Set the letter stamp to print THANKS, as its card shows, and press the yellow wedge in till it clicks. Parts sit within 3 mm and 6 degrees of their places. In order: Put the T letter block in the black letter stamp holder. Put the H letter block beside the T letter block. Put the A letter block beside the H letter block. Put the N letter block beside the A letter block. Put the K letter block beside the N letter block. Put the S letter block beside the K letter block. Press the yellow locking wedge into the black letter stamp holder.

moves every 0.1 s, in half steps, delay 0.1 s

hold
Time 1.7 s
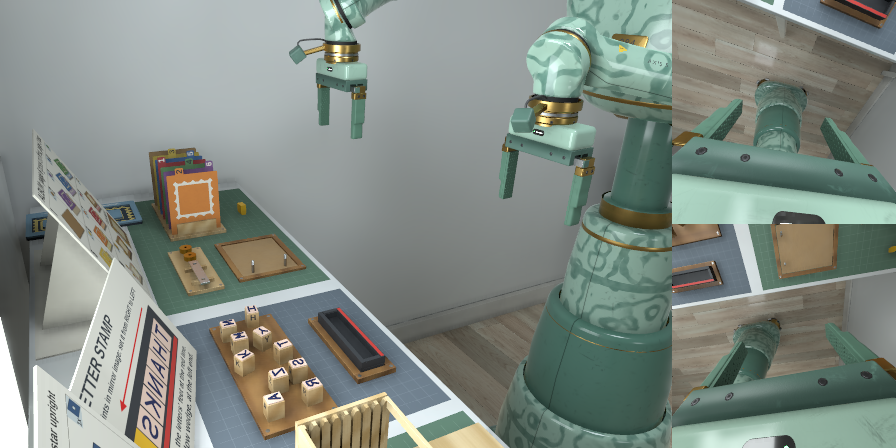C523 R500564516500600501448499586110e543488570 L572574440500600500449500586110e645526436

Le499500490
Le499498472
Le498496464
hold
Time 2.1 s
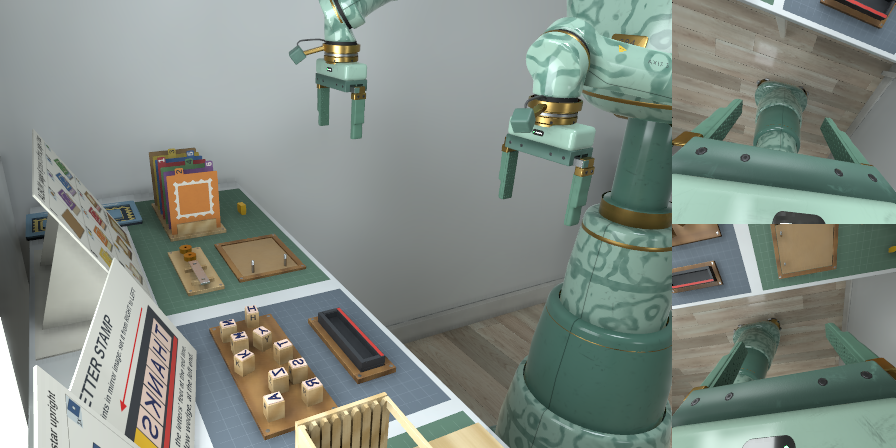C523 R500565516500600501448499586110e543488570 L572574440500600500449500586110e644525432

R502498500
hold
hold
hold
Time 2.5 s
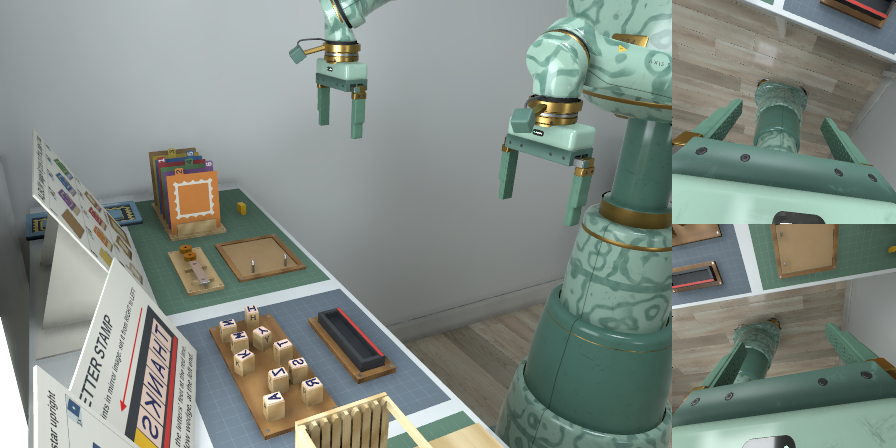C523 R500564516500600501448499586110e543488570 L572574440500600500449500586110e644525431

hold
B502499503
L502498500 B505496510
B510493518
B515490526
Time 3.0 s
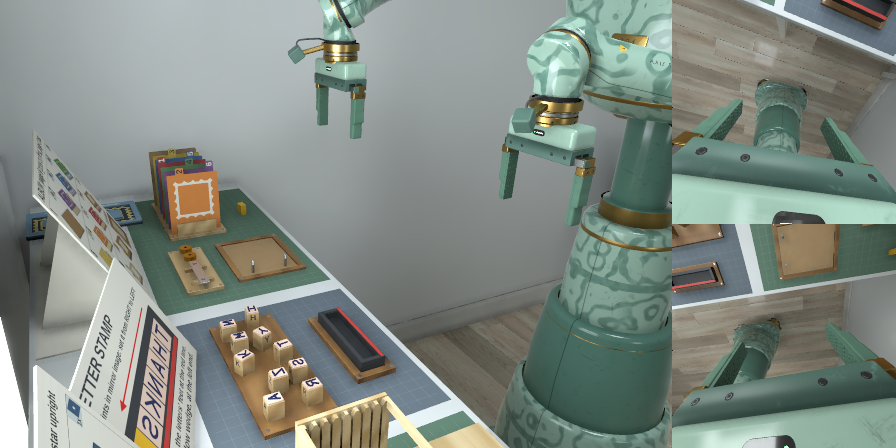C523 R498564513499600501447499585110e538488567 L572574438500600500447500585110e643525431

B520487534
B523484541
B526482546
B528481550
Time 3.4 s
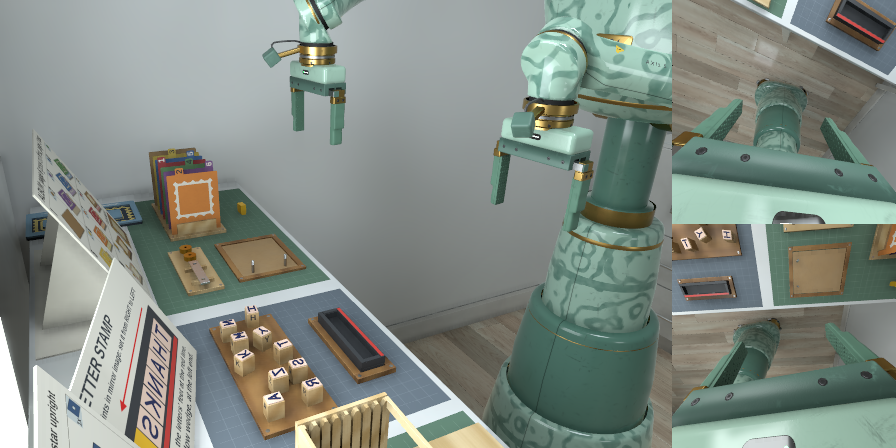C523 R485564498500600501438499578110e518488555 L567574431500600500438500579110e639525432

B530481552
B530481553
B529481551
B528481548
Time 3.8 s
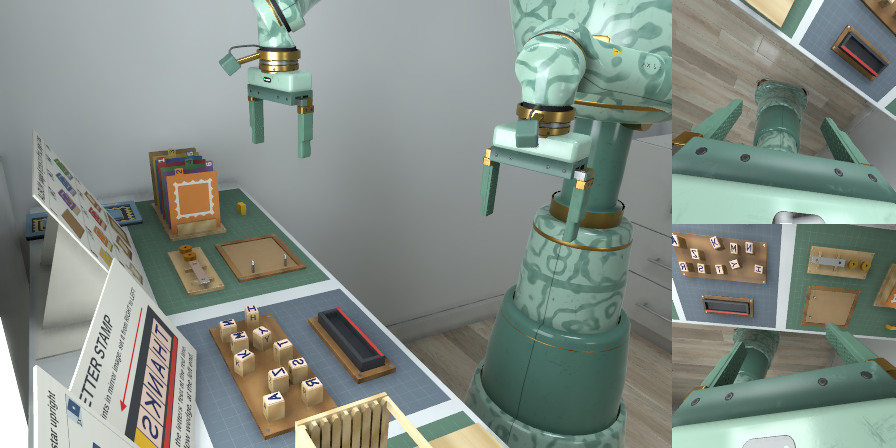C523 R471565473500600501426499567110e494488534 L562574421500600500426500568110e633525433

B525483544
B522485539
B518488532
B514491525
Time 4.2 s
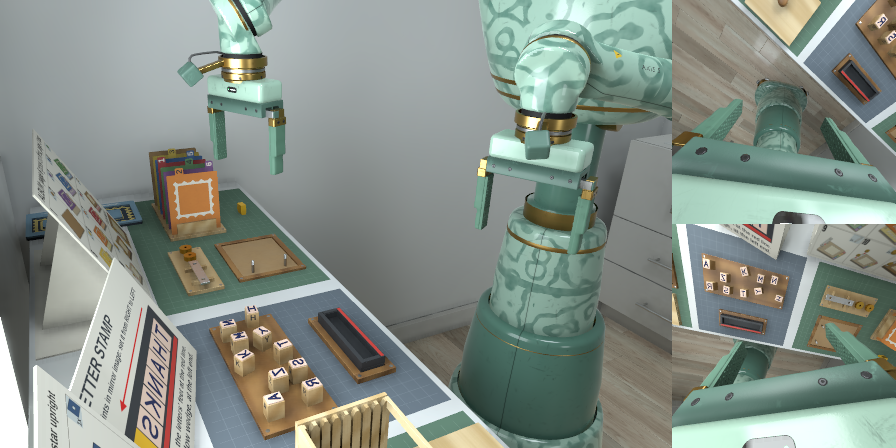C523 R462565452499600501418499558110e478488517 L559574411500600500418500558110e628525433

B509494516
B504497507
hold
hold
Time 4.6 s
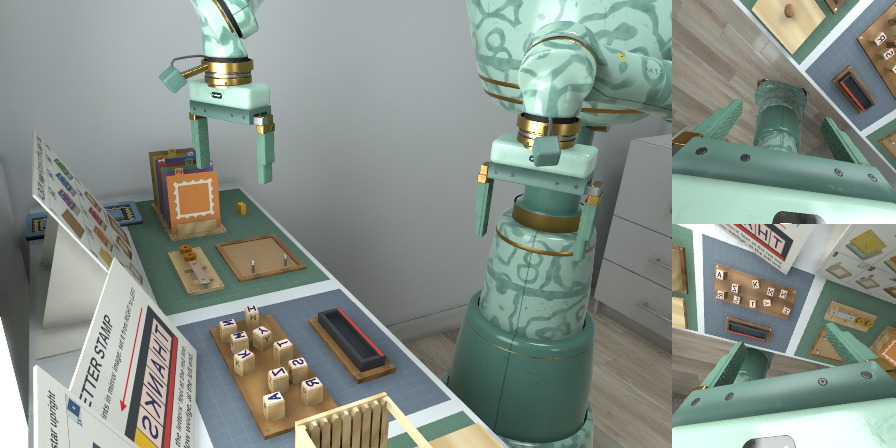C523 R460565445499600501416499554110e475488512 L559574408500600500416500555110e627525432

hold
hold
R512496489498478499481 L500490500
R527492477498454499460 L502478501
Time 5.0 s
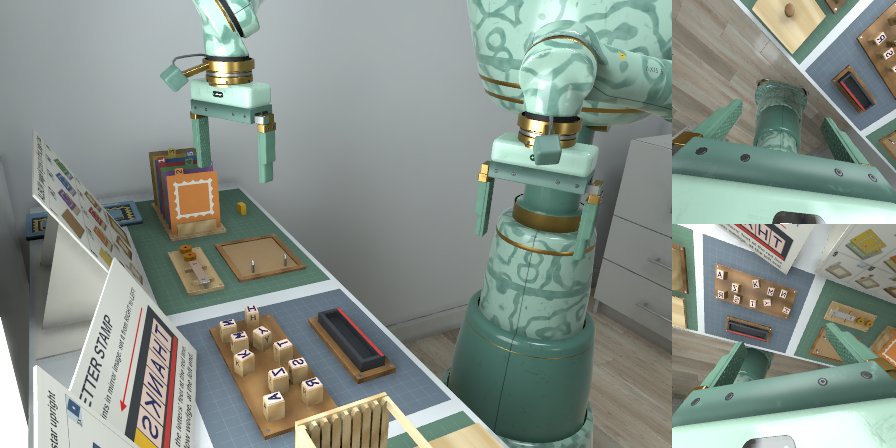C523 R460564445499600501415499553105e475488512 L559574408500600500416500555110e627525433

R544488461498428499461 L502474501
R553486451500410500463 L500476500
R556484446500400500500 L500486500
R555486447500402500500
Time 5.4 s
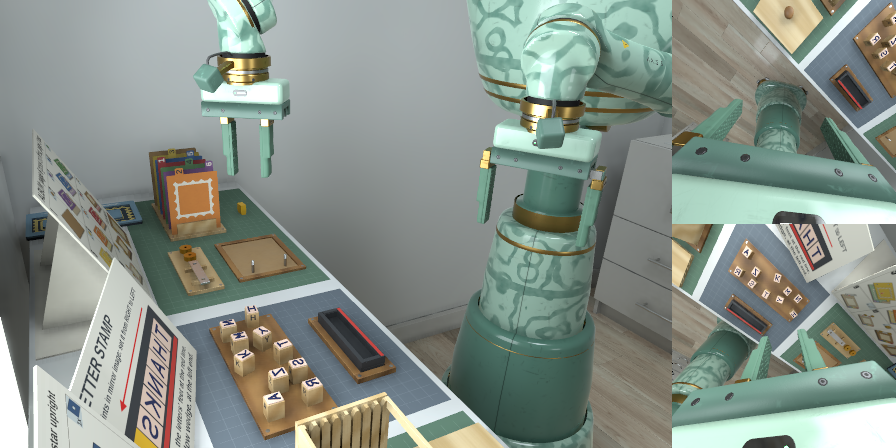C523 R470562436500600500400500497033e477489504 L559569409500600500416500555110e626525434

R546488458499420502500
R533490471499442502500
R517494485500470500500
hold
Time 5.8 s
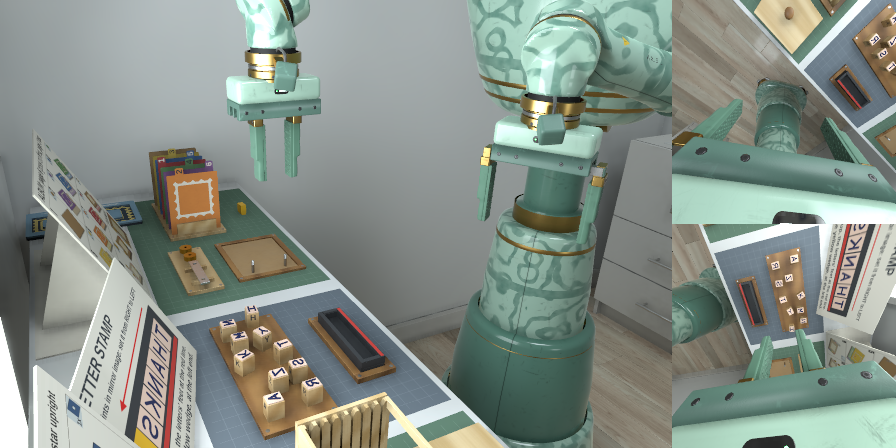C523 R479560427500600500416500446033e479490498 L559569409500600500416500555110e626525434

hold
hold
hold
R502504501 L502504501
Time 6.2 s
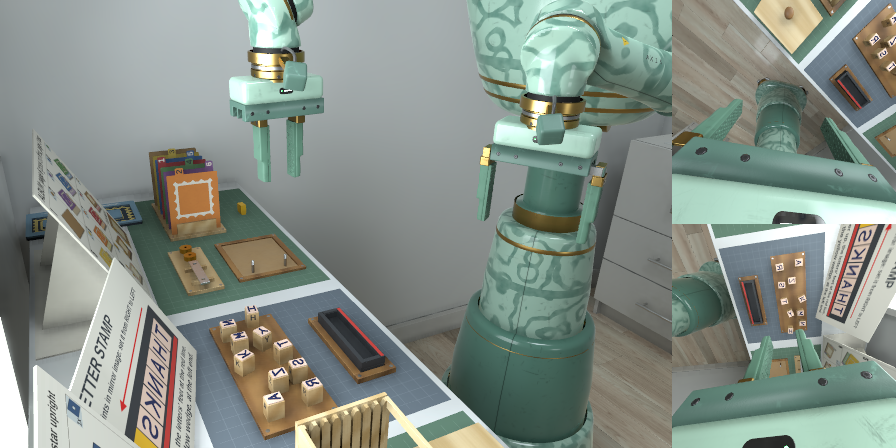C523 R479560427500600500416500446033e479490498 L559569409500600500416500555110e626525434

R500514500e499514502 L500512500e498514499
R500524500e497526501 L500522500e498526499
R500532500e497534501 L500532500e497536501
R500538500e499540502 L500540500e500540500
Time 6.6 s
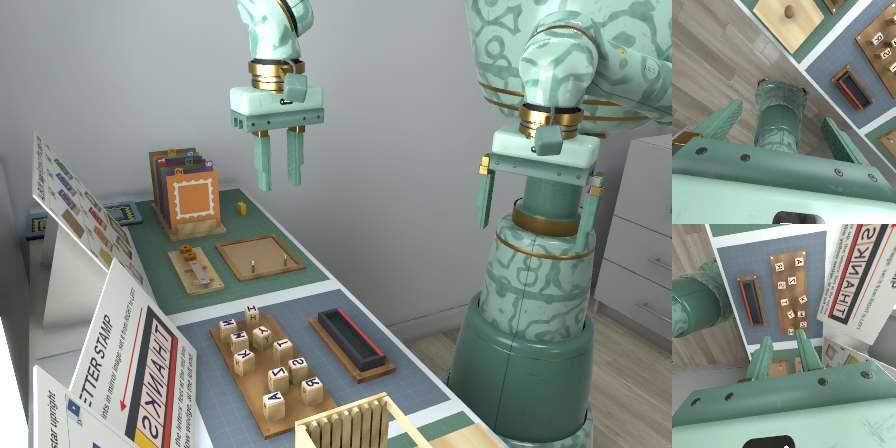C523 R479565427500600500416500446033e479495498 L559573408500600500416500555110e626530434

R502548501e500546500 L502548501e501542498
R502552501e502546501 L502552501e502542497
R502546501e500544500 L500548500e502542497
R500540500e499542502 L500540500e498542499
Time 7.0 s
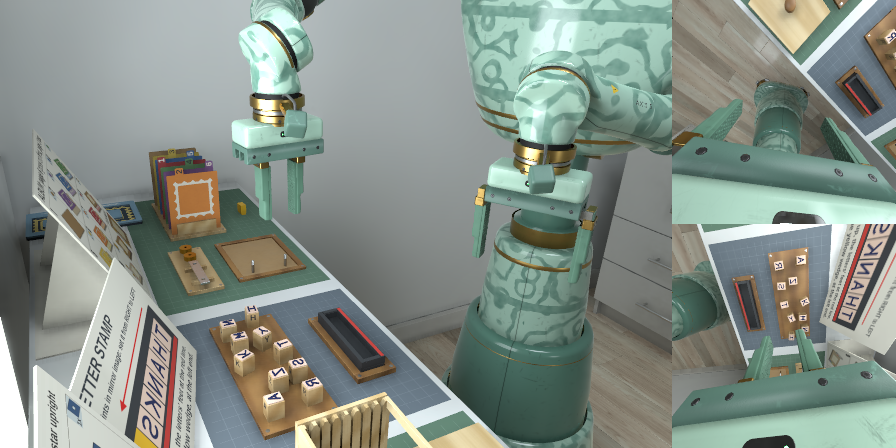C523 R479576427500600500416500446033e479505498 L559584409500600500416500555110e626539434

R500540500e497542501 L502538501e500542500
R500542500e497542501 L502542501e500542500
R500542500e497542501 L500544500e498542499
R500540500e497542501 L500540500e497542501
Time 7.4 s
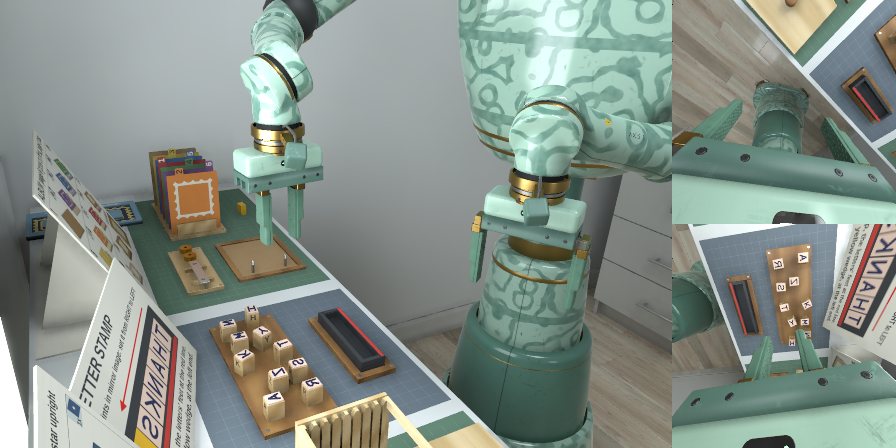C523 R479585427500600500416500446033e478515498 L559594409500600500416500555110e626549434

R502540501e497542501 L500540500e498542499
R501540503e497540501 L502540501e498542499
R499540502e497540501 L502540501e498542499
R500538500e497540501 L502538501e498542499
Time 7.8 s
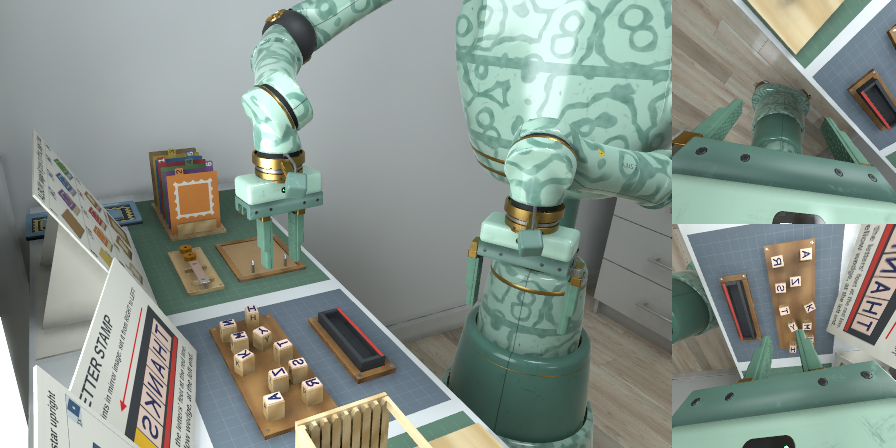C523 R479594427500600500416500446033e478524498 L559603409500600500416500555110e626558434

R501540498e497542501 L500540500e498542499
R500538500e496540500 L500538500e497542501
R502538501e496540500 L500538500e497542501
R502538501e496540500 L501540503e498542499
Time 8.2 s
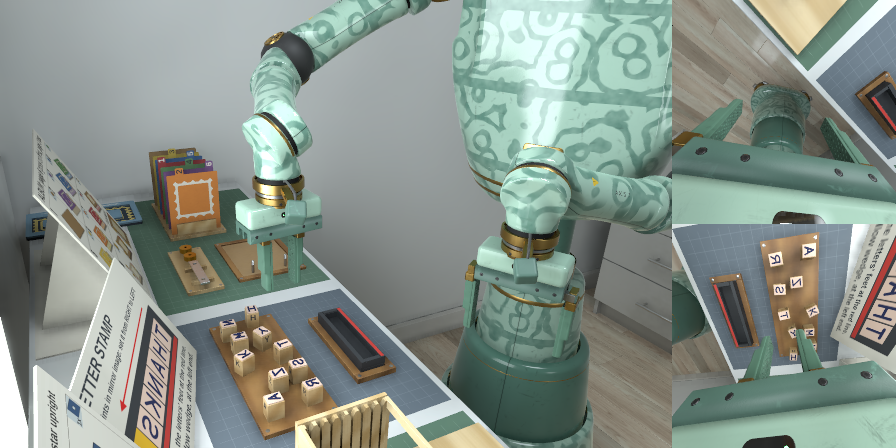C523 R479602427500600500416500446033e477532498 L559611408500600500416500555110e626567434

R500542500e496542500 L501542503501500498500e498542499
R500542500e496542500 L500540500e498542499
R500538500e494542501 L500538500e500544500
R500540500e494542501 L500540500e502544501
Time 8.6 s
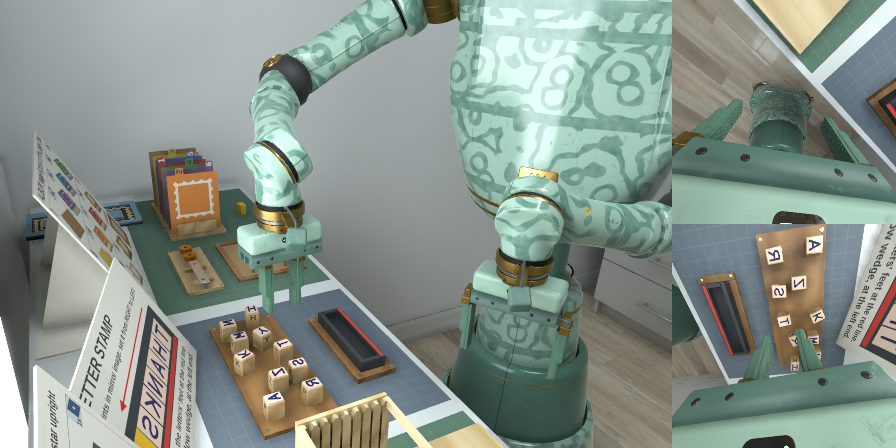C523 R479612427500600500416500446033e476542498 L559620409501600500416500555110e626576433

R502540501e494542501 L502542501e502544501
R502534501e493538500 L500534500e499544502
R500524500e490532501 L500524500e497542505
R500514500e493520500 L500516500499500502500e497528505
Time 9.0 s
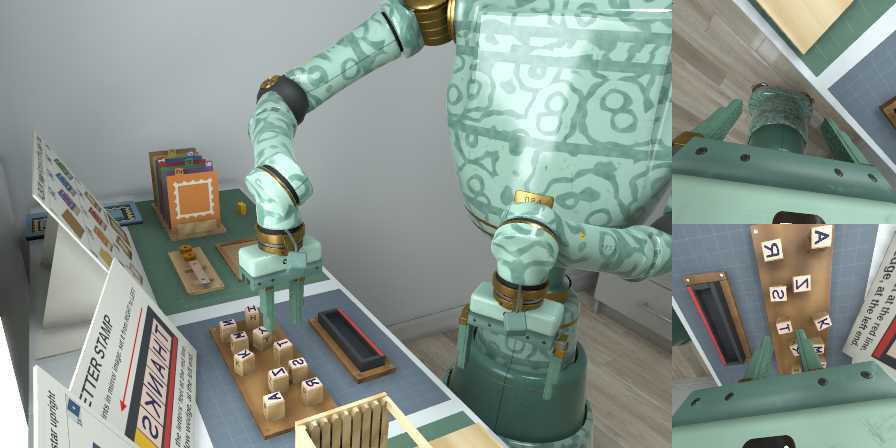C523 R479619427500600500416500446033e474550498 L559628409501600500416500555110e625586434

L500506500
hold
hold
hold
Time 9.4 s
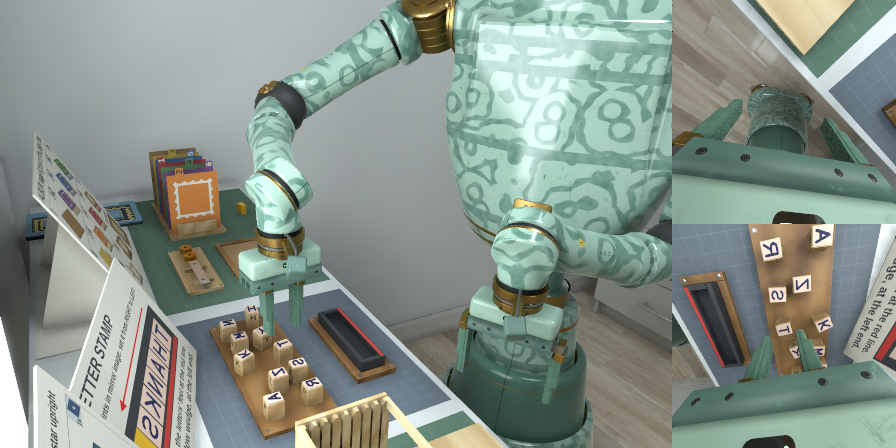C523 R479619427500600500416500446033e474551498 L559628409500600500416500555110e625587434

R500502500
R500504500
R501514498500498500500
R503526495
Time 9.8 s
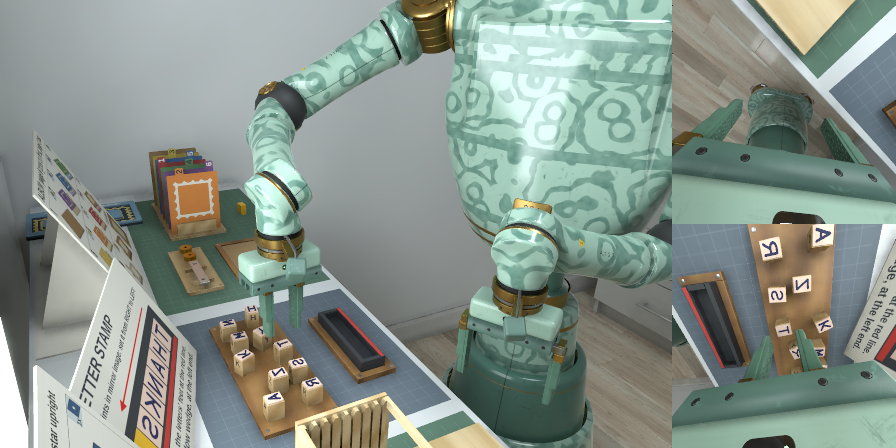C523 R479621427500600500416500445033e474551498 L559628409500600500416500555110e625587434

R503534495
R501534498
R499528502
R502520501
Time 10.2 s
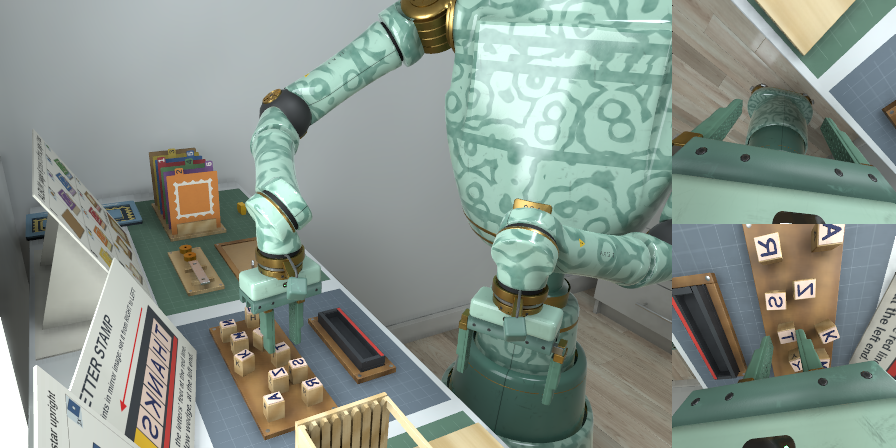C523 R478626426499600500416500445033e476554496 L559628409500600500416500555110e625587434

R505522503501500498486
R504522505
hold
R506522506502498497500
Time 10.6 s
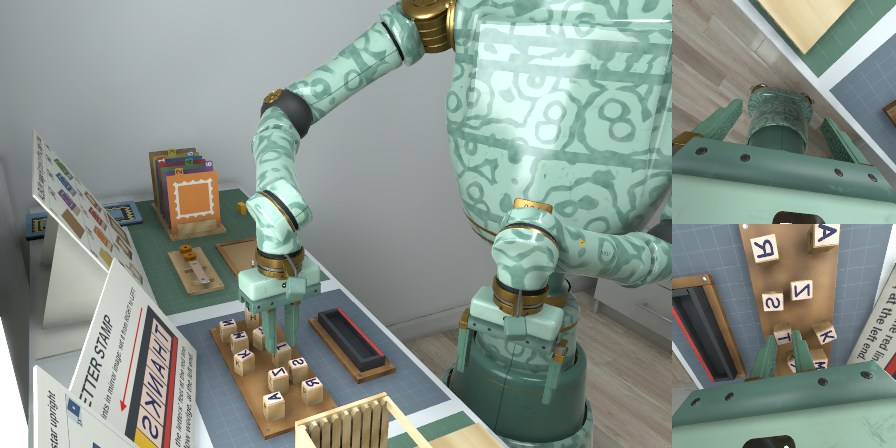C523 R478627426499600499416498445023e476554496 L559628409500600500416500555110e625587434

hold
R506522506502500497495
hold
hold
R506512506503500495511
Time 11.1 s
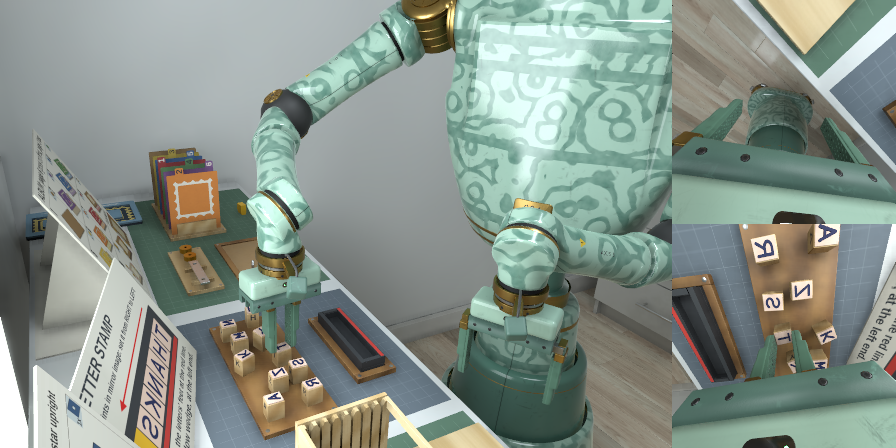C523 R478627426498600498416498445023e476554497 L559628409500600500416500555110e625587434

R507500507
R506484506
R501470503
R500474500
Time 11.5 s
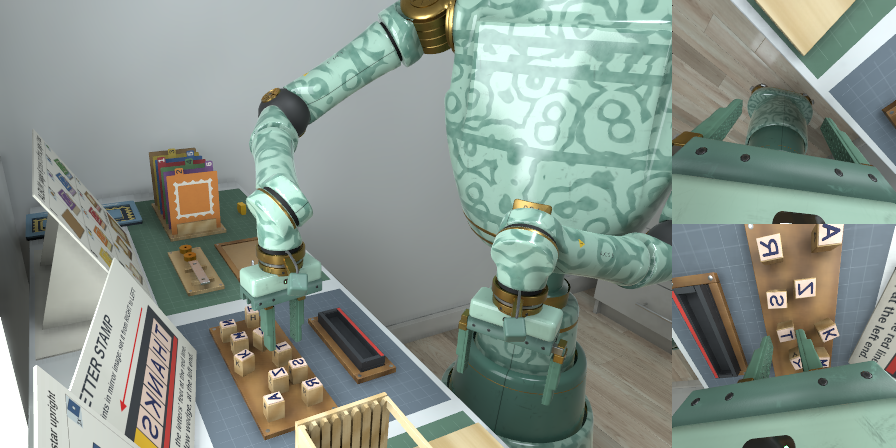C523 R479623427500600499416500445034e475553497 L559628409500600500416500555110e625587434

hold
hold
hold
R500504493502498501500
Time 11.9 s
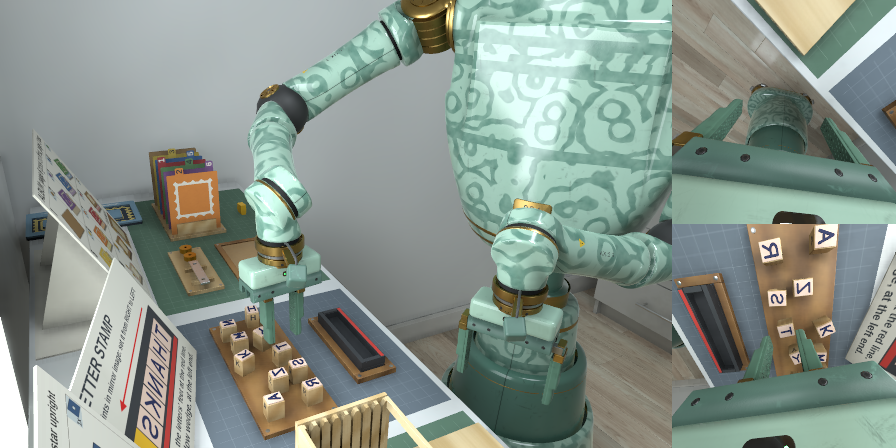C523 R479622426501600500416500445034e475552497 L559628409500600500416500555110e625587434

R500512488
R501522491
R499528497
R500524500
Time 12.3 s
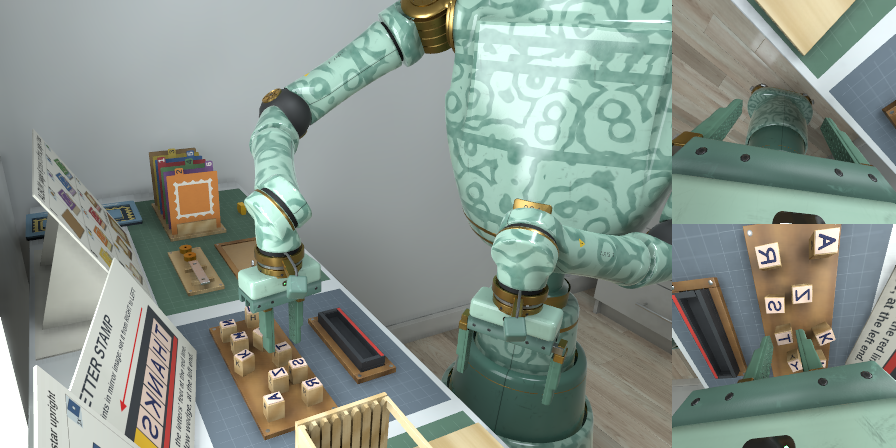C523 R479627425500600501417501444034e477554494 L559628409500600500416500555110e625587434

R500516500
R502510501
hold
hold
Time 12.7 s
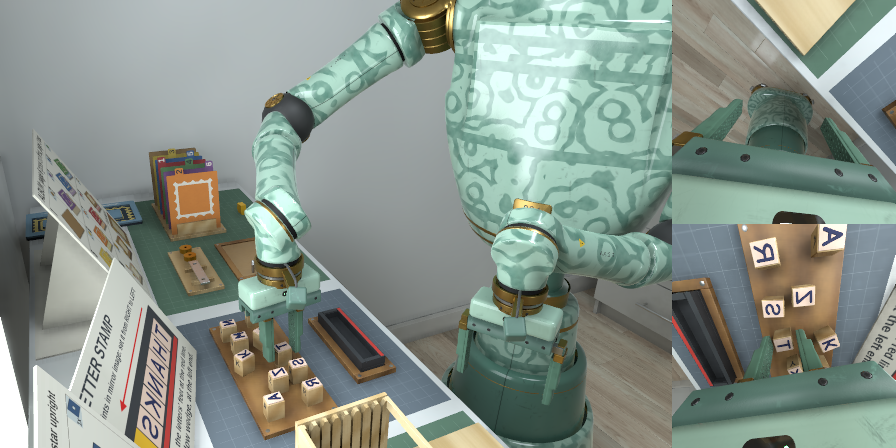C523 R479629425500600501417501444034e477555494 L559628409500600500416500555110e625587434

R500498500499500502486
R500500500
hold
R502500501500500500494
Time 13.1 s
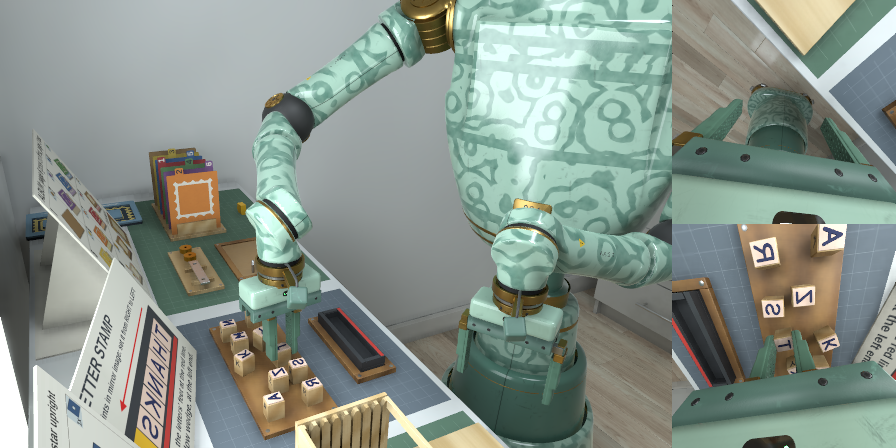C523 R479629425499600500417500444023e477555494 L559628409500600500416500555110e625587434

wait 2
R500488500
R500472500
R499460502
R502456504
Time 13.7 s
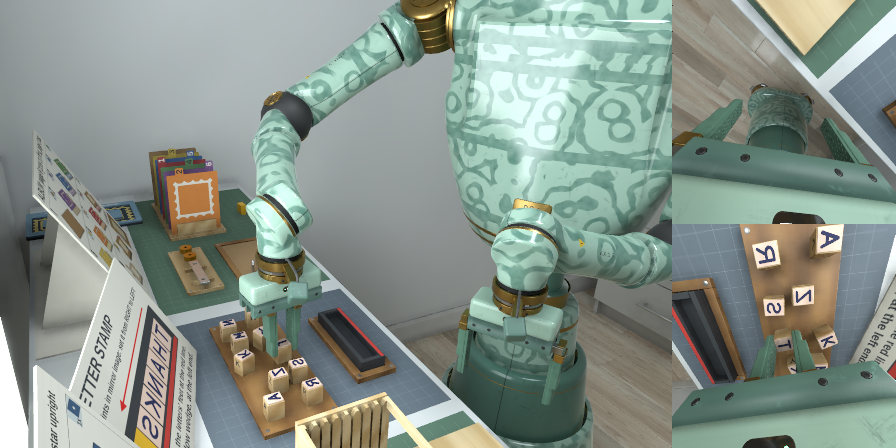C523 R479626425499600500417499444023e477554495 L559629409500600500416500555110e625587434

R513458517501502498500
R527468536501504498500
R543482558501508498500
R556494576501510498500
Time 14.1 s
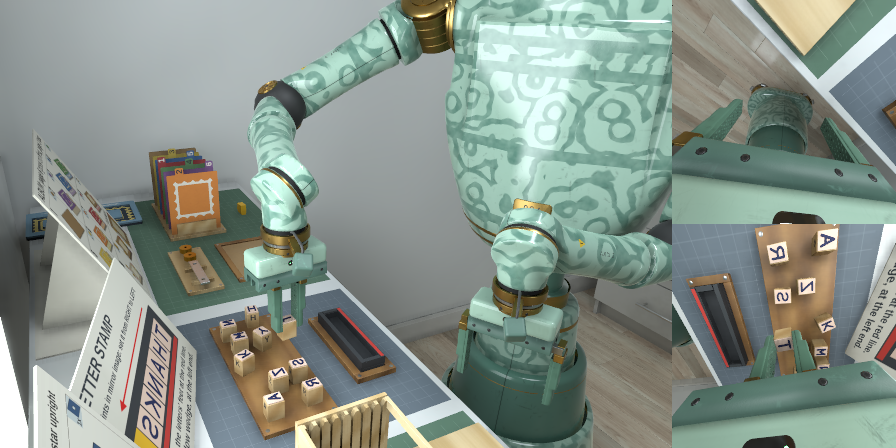C523 R483617430499600499416499446023e473550502 L559629409500600500416500555110e625587434

R561500584501510498500
R559502583501510498500
R550506567501508498500
R538510548501506498500
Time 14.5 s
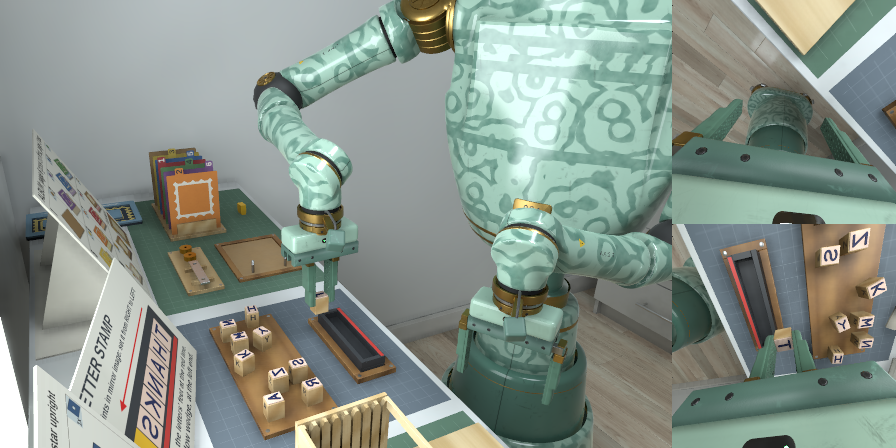C523 R495617447499600499412499453023e472548515 L559628409500600500416500555110e625587434

R520508525
R506504509
hold
hold
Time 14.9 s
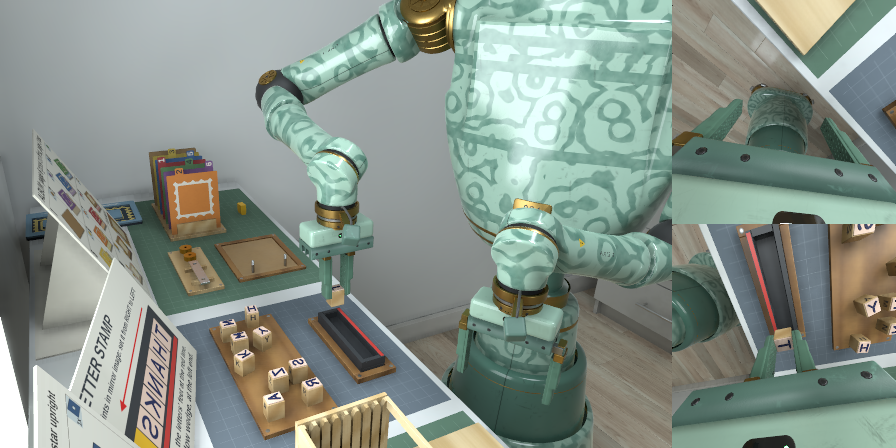C523 R499619451500600500411500454023e472548517 L559628409500600500416500555110e625587434

R497516501502502501500
R496532500
R496536500
R498530499498500499500
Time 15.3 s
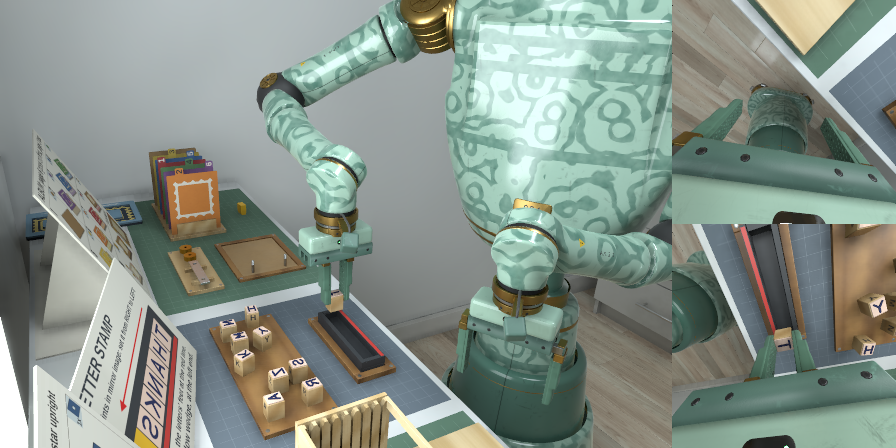C523 R498623451500600501411500455023e473551516 L559628409500600500416500555110e625587434

R502522501
R499514502500500500510
R499506502
hold
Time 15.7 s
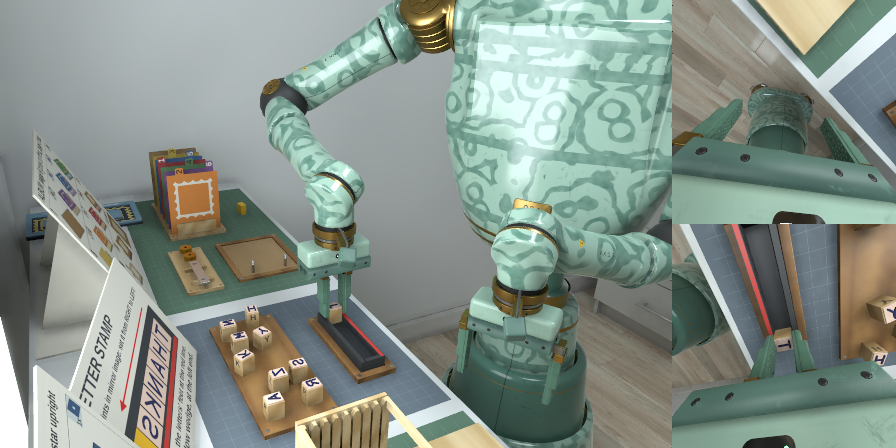C523 R498628451500600501411500455033e474552516 L559628409500600500416500555110e625587434

hold
hold
hold
R500478500
R497460501500496500500
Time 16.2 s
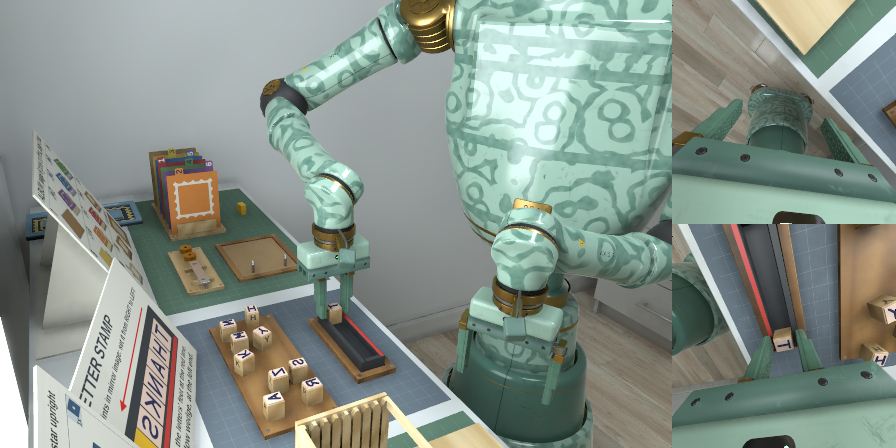C523 R498626452500600500411500455033e474551517 L559629409500600500416500555110e625587434

R484462499500480500500
R468476498500460500500
R444488498499436502500
R428496497497414501500
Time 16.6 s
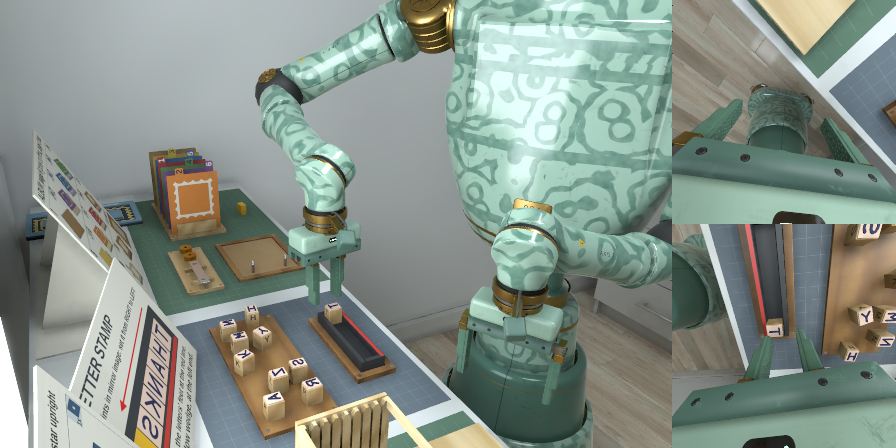C523 R491620451500600500428500431033e471546518 L559629409500600500416500555110e625587434

R423498498498406499500
R421498497498404499500
R421500497499404502500
R423500498498408503500
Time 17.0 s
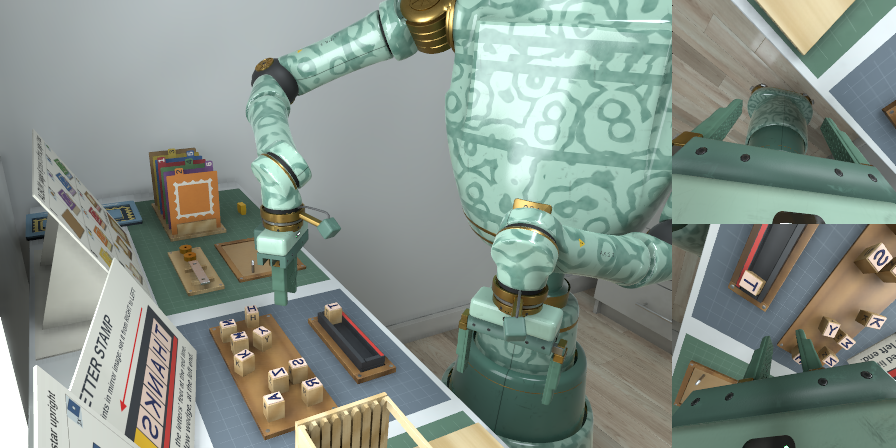C523 R474620451500600501491501400033e470543520 L559628409500600500416500555110e625587434

R439506499497424501500
R455510500499446502500
R477508499499470502500
hold
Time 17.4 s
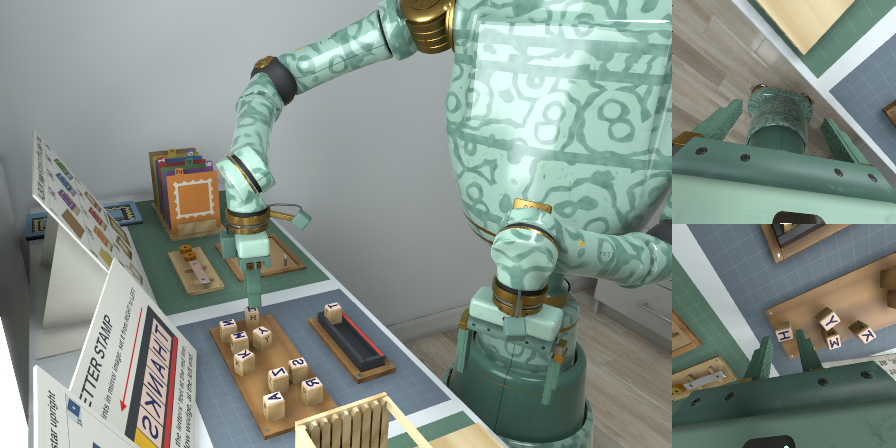C523 R463622451500600500532500405033e469543519 L559629409500600500416500555110e625587434

hold
hold
R502514501
R503530502
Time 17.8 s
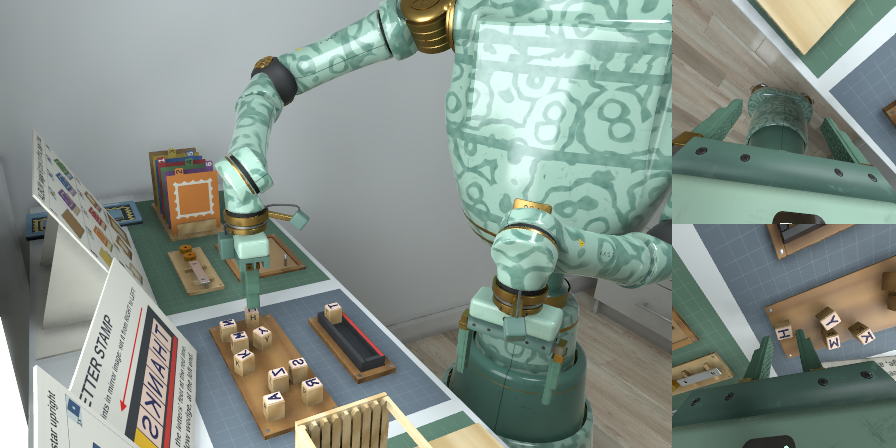C523 R463623451500600500533500406033e470543519 L559628409500600500416500555110e625587434

R504532500
R502528501
R502516501
hold
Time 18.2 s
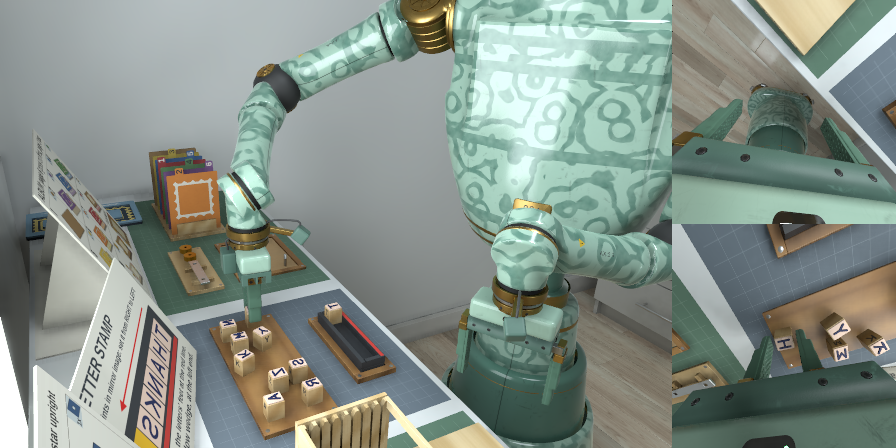C523 R464629451500600500533500406033e471546518 L559629409500600500416500555110e625587434

hold
R500498500500500500486
R500500500
hold
hold
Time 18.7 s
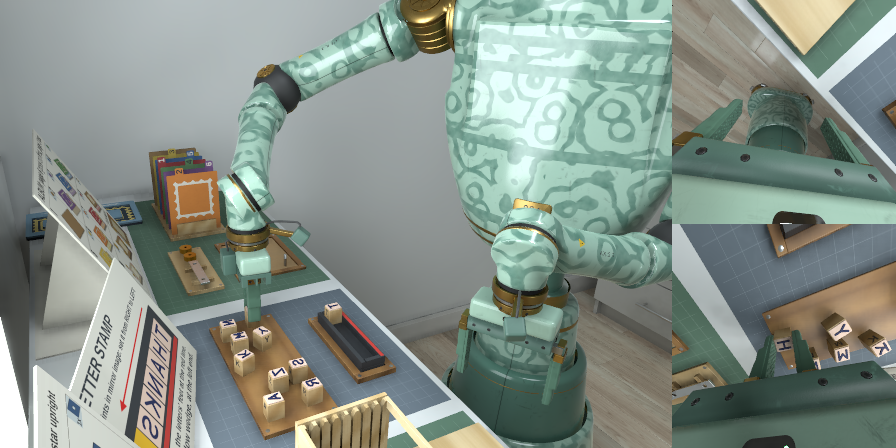C523 R464629451500600500533500406023e471546518 L559628409500600500416500555110e625587434

hold
R500500500500500500494
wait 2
R500486500
R500472500
R500460500
R504456500500504500500
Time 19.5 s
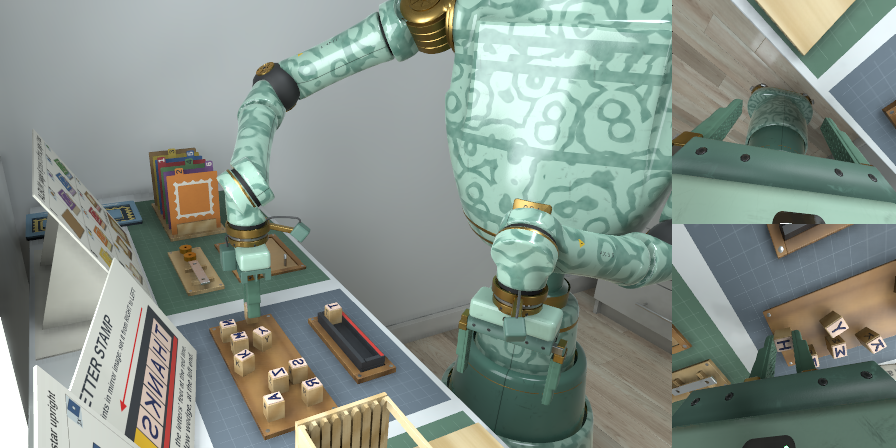C523 R464625451500600500533500406023e470544519 L559629409500600500416500555110e625587434

R520460498500520500500
R538468496501540498500
R560482495503566499500
R576494492503584499500
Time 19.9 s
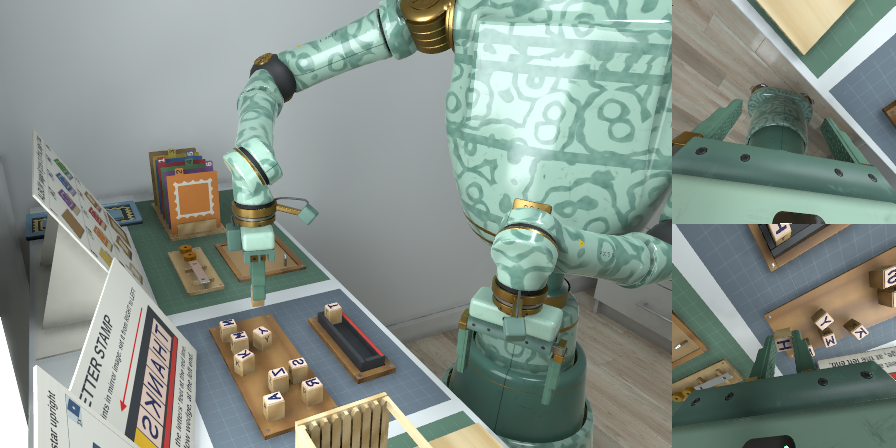C523 R469617451500600500511500401023e469541520 L559629409500600500416500555110e625587434

R585498490501592498500
R586500491501594498500
R585500493501596498500
R583500493503592499500
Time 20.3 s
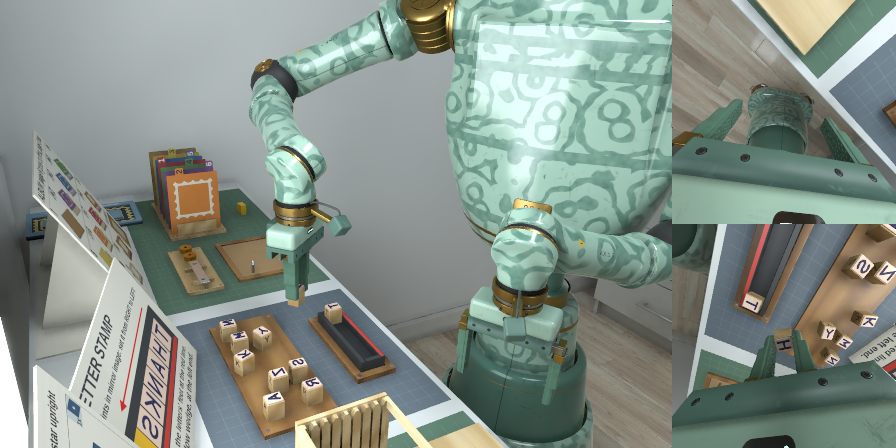C523 R487617448500600500445500416023e470546516 L559629409500600500416500555110e625587434

R566504493503576499500
R546510494501554498500
R524508499500530500500
R509502501500510500500
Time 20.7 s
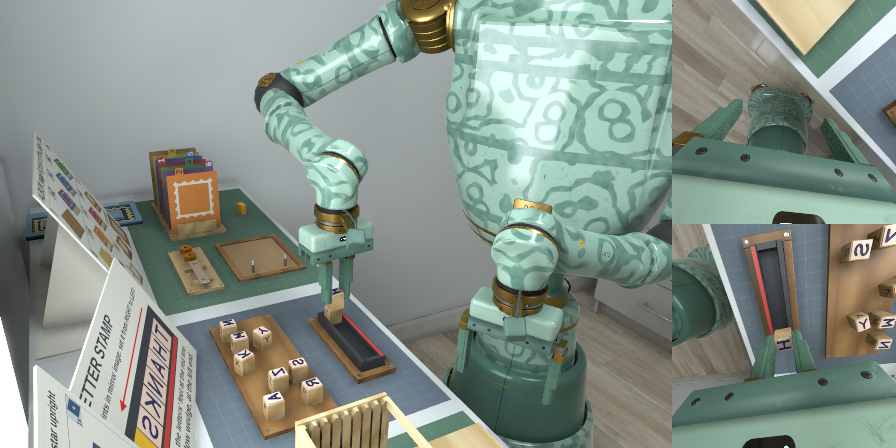C523 R500619446500600500412500453023e472550512 L559629409500600500416500555110e625587434

hold
hold
R498516499
R498532499
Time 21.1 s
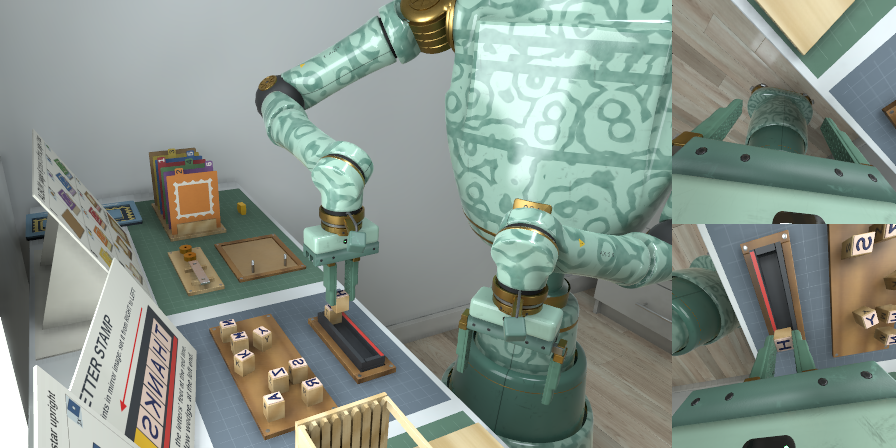C523 R500619446500600500411500455023e473550511 L559628409500600500416500555110e625587434

R499536502
R501532503
R499522502
R499514502498500499510
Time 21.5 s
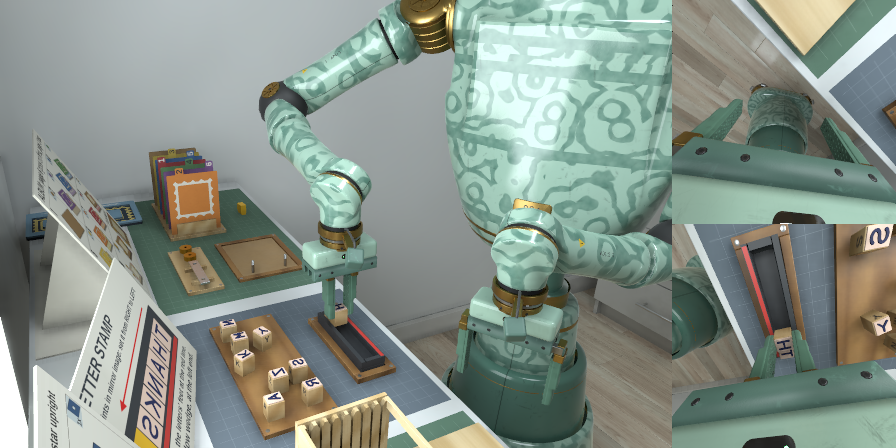C523 R500627447500600501411500454023e475553511 L559628409500600500416500555110e625587434

hold
hold
hold
hold
hold
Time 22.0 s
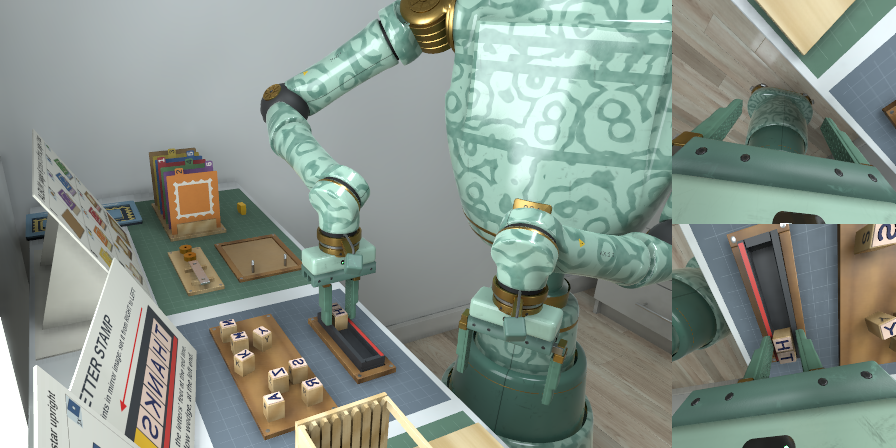C523 R500628447501600500411500454033e475554512 L559629409500600500416500555110e625587434

R500480500
R499462497
R491462477
R480474449502500501500
